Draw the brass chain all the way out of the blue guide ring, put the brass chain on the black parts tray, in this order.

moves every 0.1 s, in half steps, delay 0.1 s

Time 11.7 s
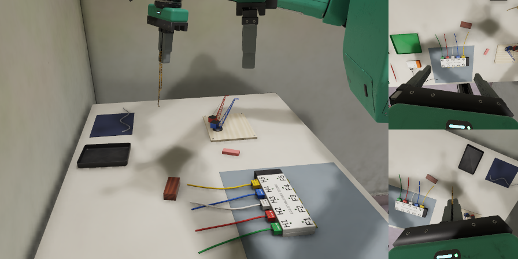C526 R481558464488599495441497581003e536519548 L523541410500600500512500599110e561500327

B507504502
hold
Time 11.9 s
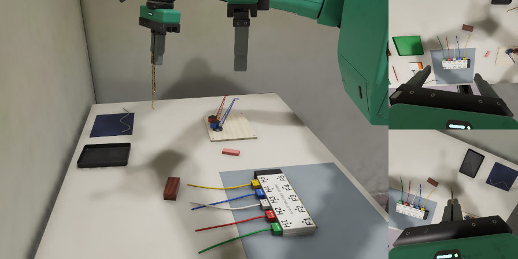C526 R478558461488599495441497581003e531519546 L521541407500600500512500599110e558500324

hold
hold
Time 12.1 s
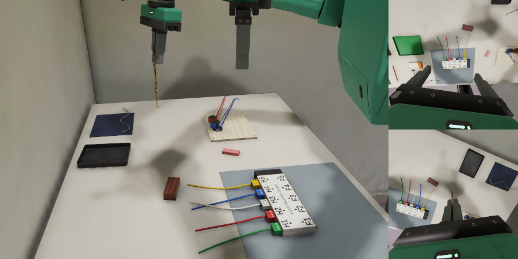C526 R479558462487599494441497581003e531519545 L522541408499600500512500599110e558500324

L497502496
hold
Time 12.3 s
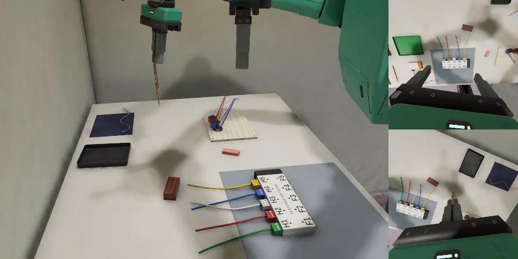C526 R478558462487599494441497581003e531519545 L521541408499600500512500599110e558500324

hold
hold
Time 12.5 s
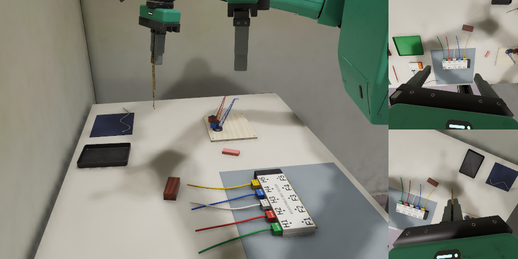C526 R478558461488599495441497581003e531519545 L521541408499600500512500599110e558501323

hold
hold
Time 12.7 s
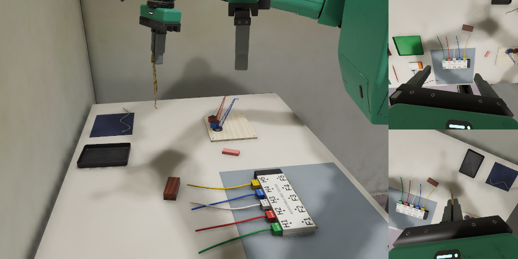C526 R478558462487599495441497581003e531519545 L521541408499600500512500599110e558501323

hold
hold
